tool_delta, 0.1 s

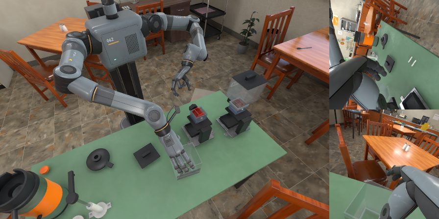R 37 629 293, 33 94 11, 29 1 -96, 96, tips 16 -29 114, 31 121 114, 6 122 115, -20 122 111. L 65 616 664, 25 84 -48, 89 0 46, 71, tips 17 -3 124, 28 -90 125, 6 -90 124, -13 -40 66. Base. Camera 840, -5 76 65, 100 7 0

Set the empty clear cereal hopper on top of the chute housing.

R496501531500499500500t500500500i500500500m500500500r500500501 L500500500500500500501t500501500i500500500m500500500r500499499 B500500500
